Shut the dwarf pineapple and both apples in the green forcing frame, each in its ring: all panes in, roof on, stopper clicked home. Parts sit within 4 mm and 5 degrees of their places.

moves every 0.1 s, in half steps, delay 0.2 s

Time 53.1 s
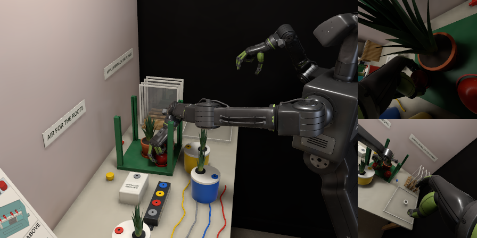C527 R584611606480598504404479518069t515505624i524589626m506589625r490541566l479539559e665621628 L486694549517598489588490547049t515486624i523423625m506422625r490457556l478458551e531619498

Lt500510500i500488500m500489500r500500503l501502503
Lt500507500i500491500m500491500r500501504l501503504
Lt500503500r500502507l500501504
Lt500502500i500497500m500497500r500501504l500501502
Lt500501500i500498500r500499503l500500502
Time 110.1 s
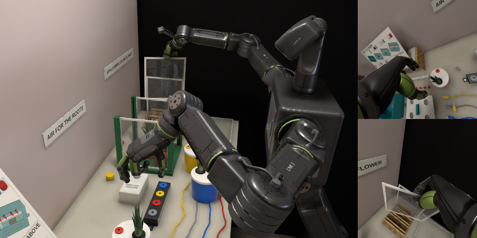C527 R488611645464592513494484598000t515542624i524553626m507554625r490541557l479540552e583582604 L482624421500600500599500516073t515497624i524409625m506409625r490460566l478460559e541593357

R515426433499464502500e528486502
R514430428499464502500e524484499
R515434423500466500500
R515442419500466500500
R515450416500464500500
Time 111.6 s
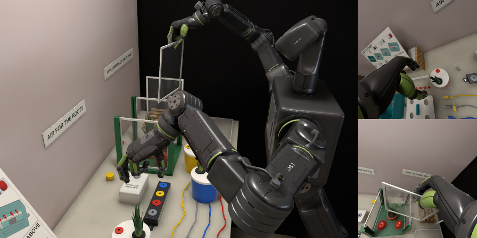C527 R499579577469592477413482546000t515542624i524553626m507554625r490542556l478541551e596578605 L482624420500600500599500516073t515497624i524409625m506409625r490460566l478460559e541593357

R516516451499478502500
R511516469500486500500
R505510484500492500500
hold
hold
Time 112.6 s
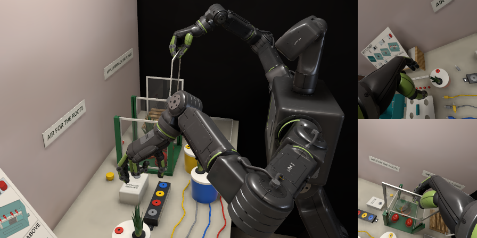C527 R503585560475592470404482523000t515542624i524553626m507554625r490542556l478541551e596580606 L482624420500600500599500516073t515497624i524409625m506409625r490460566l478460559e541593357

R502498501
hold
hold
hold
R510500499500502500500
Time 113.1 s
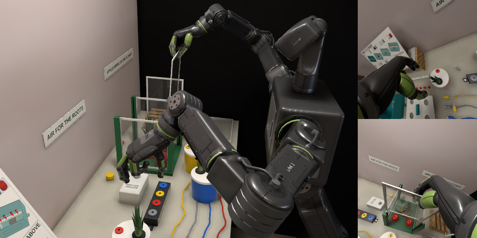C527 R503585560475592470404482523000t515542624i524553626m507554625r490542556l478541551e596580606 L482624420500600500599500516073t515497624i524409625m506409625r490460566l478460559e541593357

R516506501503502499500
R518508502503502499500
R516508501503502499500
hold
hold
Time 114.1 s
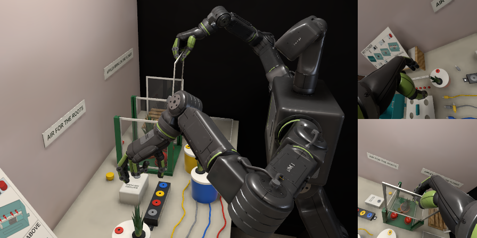C527 R506587561475593473405482525000t515542624i524553626m507554625r490543556l478542551e598582606 L482624420500600500599500516073t515497624i524409625m506409625r490460566l478460559e541593357

R501508498
R503508499
R503506499
R503506499
hold
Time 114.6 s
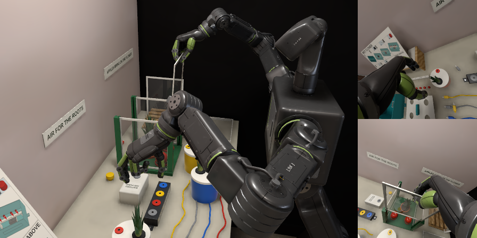C527 R506589560476593473405482525000t515542624i524553626m507554625r490543556l478542551e599582607 L482624420500600500599500516073t515497624i524409625m506409625r490460566l478460559e541593357

hold
hold
hold
hold
R500518500501500498500
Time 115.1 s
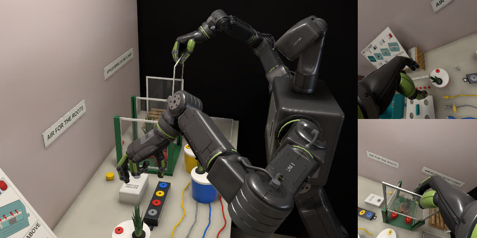C527 R506590560475593473405482525000t515542624i524553626m507554625r490543556l478542551e599583607 L482624420500600500599500516073t515497624i524409625m506409625r490460566l478460559e541593357

R496540502499500497500
R493556503499500494500
R496564502
R499580502499500497500e513522506
R503594499
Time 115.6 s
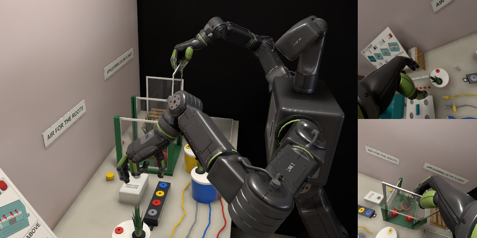C527 R504600561478594473404485525000t515542624i524553626m507554625r490543555l478542551e599586608 L482624420500600500599500516073t515497624i524409625m506409625r490460566l478460559e541593357

R504602498
R503606499
R504606501
R506598499
R507580497
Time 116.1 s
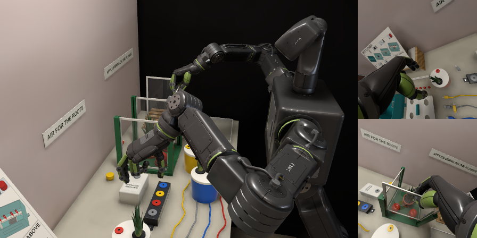C527 R504627561479594472404486525000t515542624i524554626m507554625r490543555l478542551e602594609 L482624420500600500599500516073t515497624i524409625m506409625r490460566l478460559e541593357

R506562499
R506542499
R506526499
R506518499
R506516499
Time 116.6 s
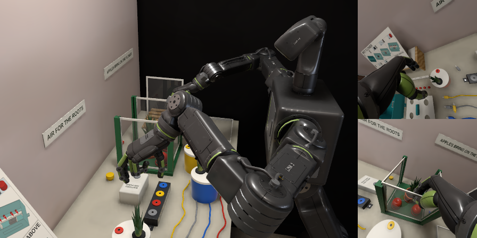C527 R504645561479594472404486525000t515542624i524554626m507555625r490543555l478542551e603600610 L482624420500600500599500516073t515497624i524409625m506409625r490460566l478460559e541593357

R506510499
hold
Rt508544471i493474486m497476484
hold
R504500498501500498500t506535481i495480491m498481489
Rt502513495i498493497m499493497
R503498499t500499500i500501500m500501500
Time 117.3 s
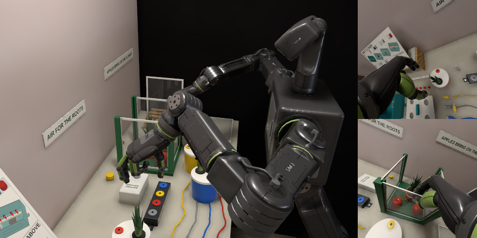C527 R504648561478593472404485525000t515542624i524554626m507555625r490543555l478542551e603600610 L482624420500600500599500516073t515497624i524409625m506409625r490460566l478460559e541593357

Rt500497500i501503500m501503500
R503498499t500495500i500504500m501504500
Rt500485499i501514499m500513499r500498504l501498503
Rt500487500i500512499r500499503l500499503
Rt500491500i500507499m499506499r500498507l500499504
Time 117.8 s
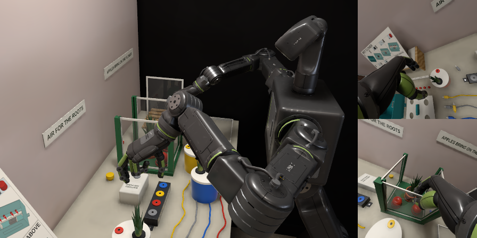C527 R504648561479594472404486525004t515539624i524557626m507558626r490543555l478542551e603600610 L482624420500600500599500516073t515497624i524409625m506409625r490460566l478460559e541593357

Ri499500500r500499504l500499502
Rm500498500l501498504
Rt500501500r500500502
Rt500501500r500500502l501499504
Rr500500502l500500502
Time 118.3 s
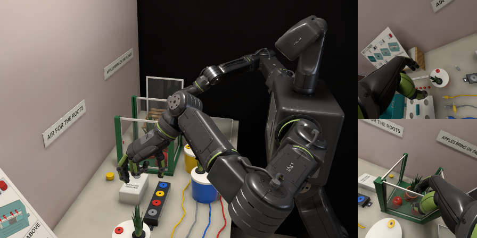C527 R504648561479594472404486525026t515527624i524567625m506567625r490540562l478540556e603600610 L482624420500600500599500516073t515497624i524409625m506409625r490460566l478460559e541593357

Rr500500502
Rr500500502
R503494499
R503478499
R502456501
R502440508500506500500e507484500
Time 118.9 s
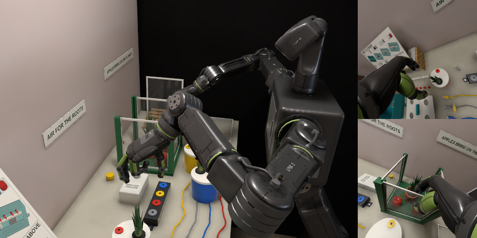C527 R504647561479594472404486525024t515527624i524567625m507567625r490540566l478539559e603600610 L482624420500600500599500516073t515497624i524409625m506409625r490460566l478460559e541593357

R502436518500514500500
R502444533502524501500
R499458545501532498500
R496466550501536498500
R494472549500536500500
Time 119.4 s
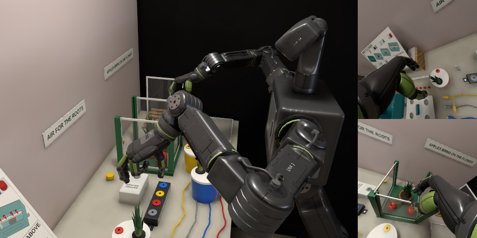C527 R504633567475594476408486537024t515527624i524567625m507567625r490540566l478539559e604597610 L482624420500600500599500516073t515497624i524409625m506409625r490460566l478460559e541593357

R492476548499536502500
R490478548502536501500
R489480546502536501500
R488484543501534503500
R488488543499534502500e477478495
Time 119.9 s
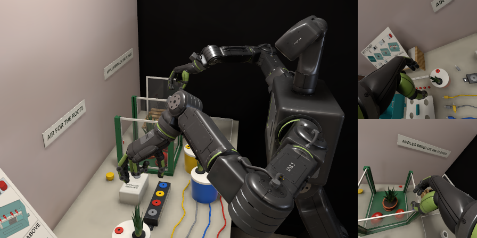C527 R501626581469594486426486566024t515527624i524567625m507567625r490540566l478539559e602595610 L482624421500600500599500516073t515497624i524409625m506409625r490460566l478460559e541593357

R487488542499536502500
R488488540502536501500
R488492540500536500500
R487492542500536500500
R486492543500536500500
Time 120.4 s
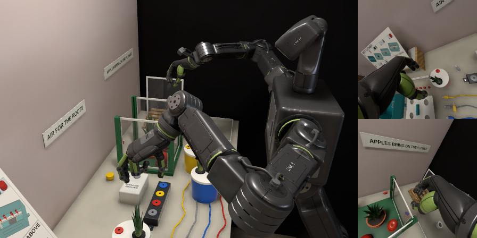C527 R497623593465593497452485587024t515527624i524567625m507567625r490540566l478539559e596590608 L482624421500600500599500516073t515497624i524409625m506409625r490460566l478460559e541593357

R483494544500536500500
R482496546500536500500
R481496547499536502500e458480484
R480496549497536501500e457480481
R479494551500534500500e454482479
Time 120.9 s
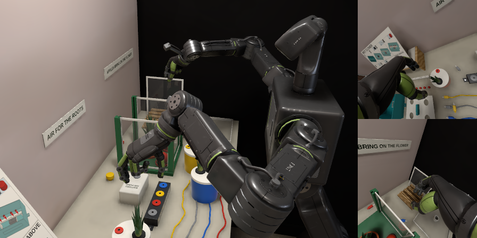C527 R492622606465593508484486598024t515527624i524567625m507567625r490540566l478539559e586586606 L482624420500600500599500516073t515497624i524409625m506409625r490460566l478460559e541593357

R480496549500534500500
R477492545501532503500
R481494540502528501500
R486494529502520501500
R490496519502514501500
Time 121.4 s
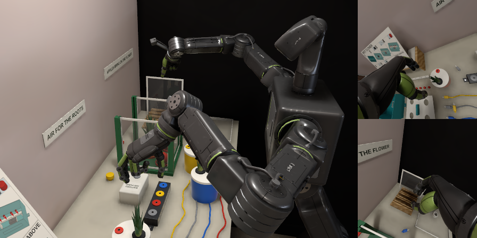C527 R485621620469593518516487598024t515527624i524567625m507567625r490540566l478539559e574582600 L482624420500600500599500516073t515497624i524409625m506409625r490460566l478460559e541593357

R498496511
R502496504502502501500
hold
hold
B500499500
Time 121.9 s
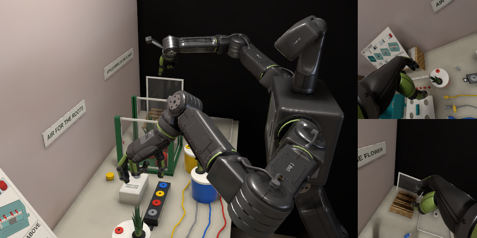C527 R483621624470593521525486596024t515527624i524567625m507567625r490540566l478539559e569581598 L482624420500600500599500516073t515497624i524409625m506409625r490460566l478460559e541593357

B502491500
B506478499
B509464499
B511457498
B510457498
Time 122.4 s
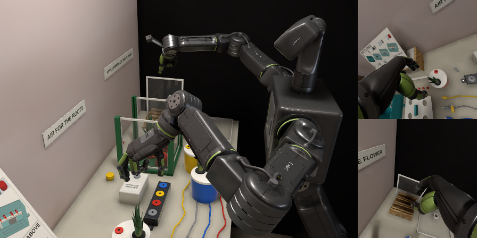C527 R483619628470593522524485596024t515527624i524567625m507567625r490540566l478539559e568581602 L481625425500600501599500516073t515497624i524409625m506409625r490460566l478460559e541593362

B508465498
B505479500
R504484476
hold
hold
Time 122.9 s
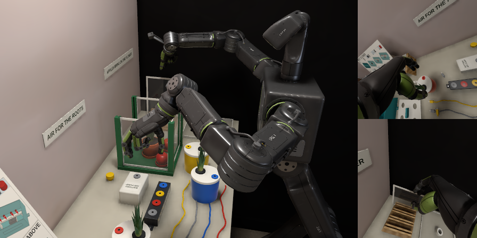C527 R483622652470593521525487596024t515527624i524567625m507567625r490540566l478539559e568581622 L480624448500600499599500515073t515497624i524409625m506409625r490460566l478460559e539593382

hold
hold
hold
hold
hold
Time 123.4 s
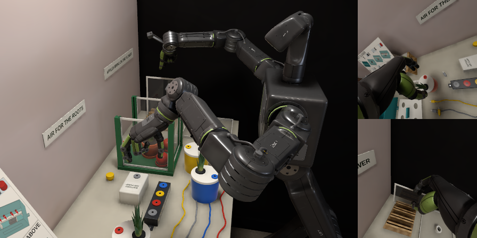C527 R483621648470593522525486596024t515527624i524567625m507567625r490540566l478539559e568581621 L480625445500600500599500515073t515497624i524409625m506409625r490460566l478460559e539593381

hold
hold
R503508514
R506524535
R508536556
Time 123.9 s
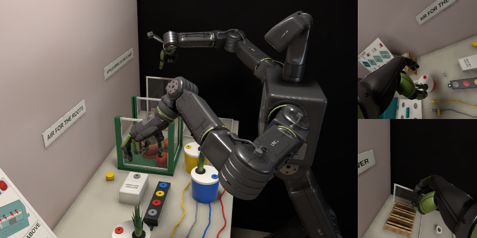C527 R483621648470593522525486596024t515527624i524567625m507567625r490540566l478539559e568581622 L480624445500600500599500515073t515497624i524409625m506409625r490460566l478460559e539593382

R510538569
R510538572
R509532563
R507528543e499510502
R507524526
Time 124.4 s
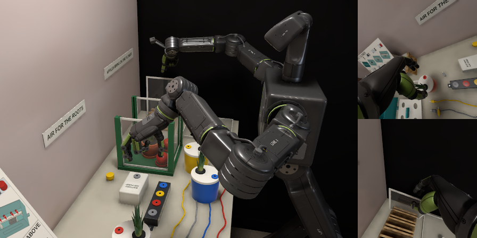C527 R484631665470593521525486596024t515527624i524567625m507567625r490540566l478539559e570587624 L480624445500600500599500515073t515497624i524409625m506409625r490460566l478460559e539593382

R505510511
R503502502
hold
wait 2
R501516496t500503500i500498500m500499500
R501534496503500499500t501510498i499495499m500496499r500500498l501500499
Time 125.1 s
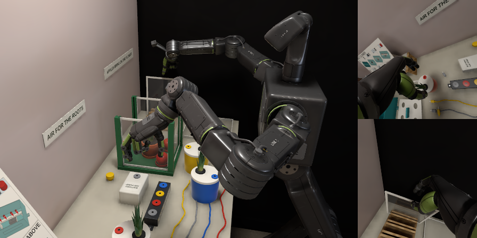C527 R485636670470593521525486596024t515527624i524567625m507567625r490540566l478539559e570589625 L480624445500600500599500515073t515497624i524409625m506409625r490460566l478460559e539593382

R499542497t501505499i500497499m500498499r499500500l501500500
R499540497t501513496i499493498m499493498r500500497l500501498
R501536498t500499500i501500500m500500501r500500501l500500501
R503530499t500507498i500497499m500497499r500500499l500500499
R503516499t499491503i501504502m500503502r500500502l500500501
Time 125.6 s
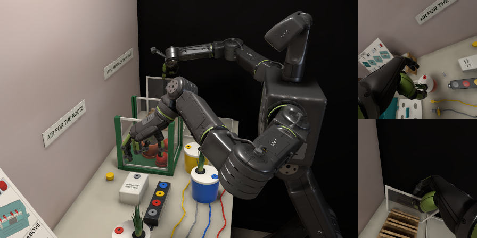C527 R484644670470593523525485596012t516535623i523562624m506563624r490540565l479539559e569593625 L480624445500600500599500515073t515497624i524409625m506409625r490460566l478460559e539593382

Ri500503501l500500501
hold
Rt500503501i500496500m500496500
Rm500495500
Rt500506500m500495500
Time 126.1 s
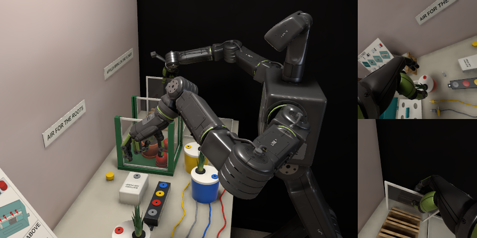C527 R484649670470593523525485596018t515531624i524564625m506564625r490540566l478539559e568594625 L480624445500600500599500515073t515497624i524409625m506409625r490460566l478460559e539593382

Rt500506500i500495500m500495500
Rt500505500i500495500m500495500
Rt500505500i500495500m500495500
Rt500505500i500495500m500495500
Rt501510497i499496499m500496498
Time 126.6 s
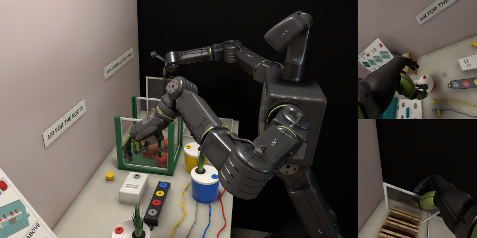C527 R485649670470593522525485596003t515538625i524557625m506557626r490540566l478539560e568594625 L480624445500600500599500515073t515497624i524409625m506409625r490460566l478460559e539593382

Rt503528487i497488495m499488493r500500498l501500498
Rt506543473i495480489m498480487r500500497
Rt507546469i494477487m498477485l501500497
R502494497i494476487m498476485r500500497l501500497
R502476497m498476484r500500497
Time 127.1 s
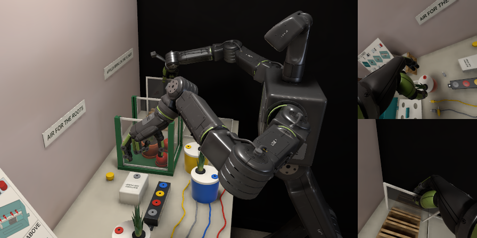C527 R484649670470593522525485596000t515542624i524555626m506555626r490540565l479539558e568594625 L480624445500600500599500515073t515497624i524409625m506409625r490460566l478460559e539593382

R503454499r500500497l500500498
R503436499r500500497l500500498e502476497
R501424496e502470494
R496418485502492501500r500501497l500501498e503468495
R488416471502482501500
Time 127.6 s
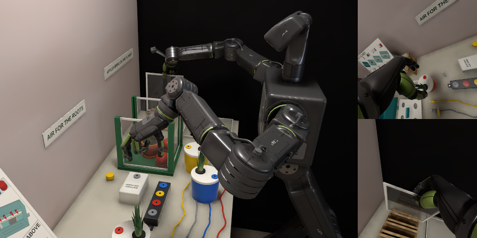C527 R485641670470593522525485596000t515542624i525554625m506555625r490540560l479539555e569592625 L480624445500600500599500515073t515497624i524409625m506409625r490460566l478460559e539593382

R482420459500472500500
R474422452500466500500r500501498l500501499
R472428448502466501500
R473432444502464501500
R472436441500464500500i493476487r499501499l500501499e503476492
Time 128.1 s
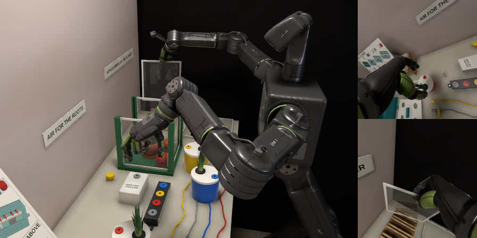C527 R480620662466593517506485599000t515542624i525554625m506555625r490541557l479540552e572584625 L480624445500600500599500515073t515497624i524409625m506409625r490460566l478460559e539593382

R470436440500464500500e495474489
R468434436502464501500e492476487
R468436433501464503500e488478485
R468438429499466502500
R469440424500466500500
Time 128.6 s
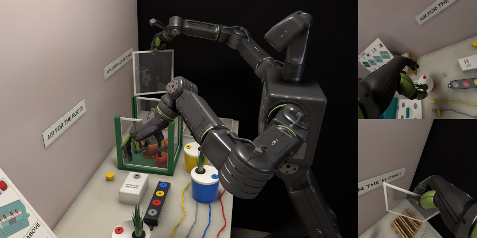C527 R471603646462593505473484595000t515542624i524554625m506555625r490542556l478542551e572578623 L480624445500600500599500515073t515497624i524409625m506409625r490460566l478460559e539593382

R468444421502464501500
R468450419501464503500
R470456415499464502500e475482476
R471460414500464500500e472484474
R473466410502464501500e472486474
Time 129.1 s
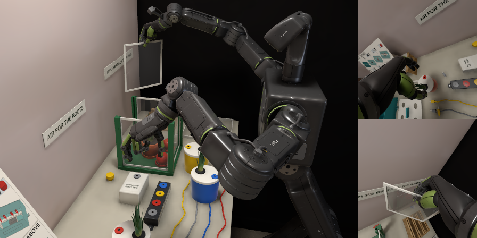C527 R462589624462592493443483581000t515542624i524554625m506555625r490542556l478542551e567573618 L480624445500600500599500515073t515497624i524409625m506409625r490460566l478460559e539593382

R474474409502466501500e472490474
R477480408501466503500e471494476
R480486407499464502500e471498476
R481494406500464500500e469502475
R483500407500466500500e468506476
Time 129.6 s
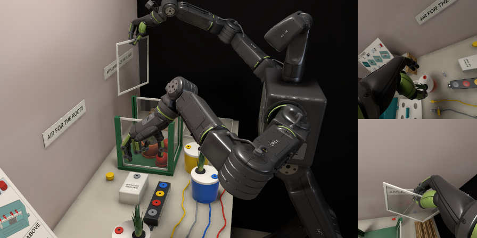C527 R454581599466592481420482557000t515542624i524554625m506555625r490542556l478542551e560569611 L480624445500600500599500515073t515497624i524409625m506409625r490460566l478460559e539593382

R484506415499468502500e471508478
R489512426499472502500
R493514445500480500500
R498514463500486500500
R501508484t508544471i493475486m498476484r500501500
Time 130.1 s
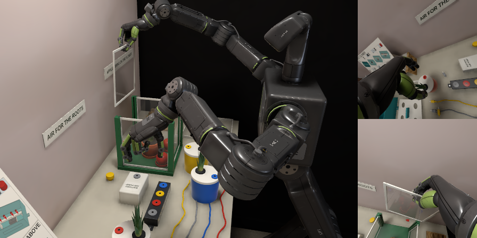C527 R449582575474592472406482530000t515542624i524554625m506555625r490542556l478542551e553571605 L480625445500600500599500515073t515497624i524409625m506409625r490460566l478460559e539593382

R504500498499498502500
hold
hold
hold
hold
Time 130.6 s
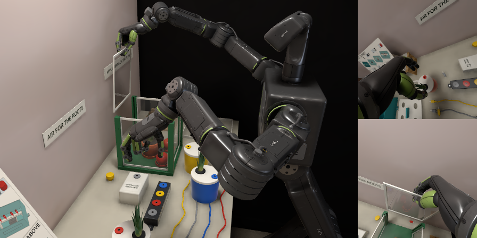C527 R448585570475592470405482524000t515542624i524554625m507555625r490543556l478542551e551572605 L480624445500600500599500515073t515497624i524409625m506409625r490460566l478460559e539593382

hold
R503498502
R505498503
hold
hold
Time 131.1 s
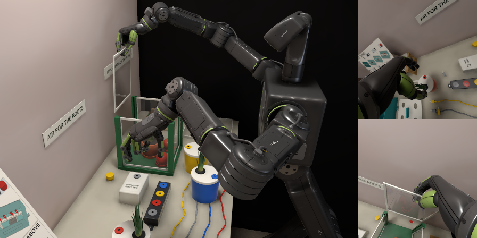C527 R448585570475592470405482524000t515542624i524554625m507555625r490543556l478542551e551572605 L480624445500600500599500515073t515497624i524409625m506409625r490460566l478460559e539593382

hold
R509500501
R515502503
R519504503
R518502502500498500500
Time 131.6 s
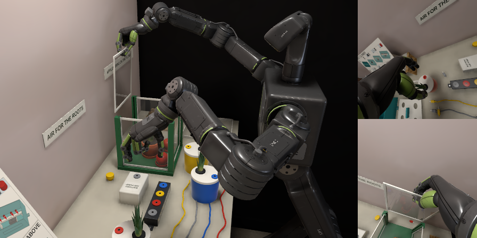C527 R448585570475592470405482524000t515542624i524554625m507555625r490543556l478542551e552572605 L480624445500600500599500515073t515497624i524409625m506409625r490460566l478460559e539593382

R511500502
hold
hold
hold
R504498501
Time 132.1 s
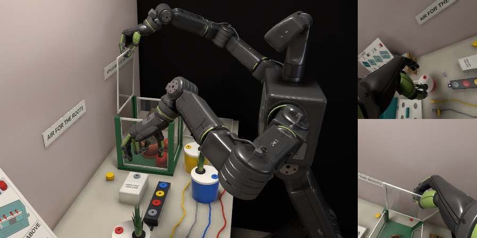C527 R451586571476592470404482523000t515542624i524554625m507555625r490543556l478542551e554573608 L480624445500600500599500515073t515497624i524409625m506409625r490460566l478460559e539593382

hold
hold
hold
R503500499
R503502499
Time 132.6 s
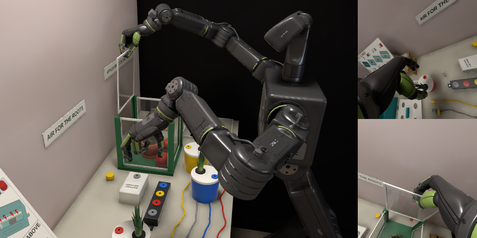C527 R451587571476592470404482523000t515542624i524554625m507555625r490543556l478542551e554573608 L480624445500600500599500515073t515497624i524409625m506409625r490460566l478460559e539593382

R503506499
R504508501
R504508501
R504506501
hold
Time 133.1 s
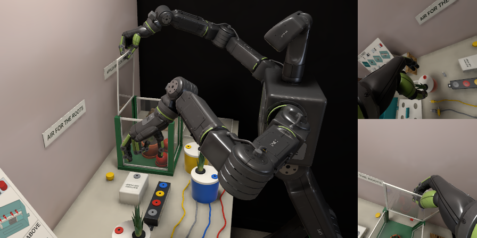C527 R451589570476592470404482523000t515542624i524554625m507555625r490543556l478542551e554574608 L480624445500600500599500515073t515497624i524409625m506409625r490460566l478460559e539593382

hold
hold
hold
hold
R498518499501502498500
R495540497502502497500
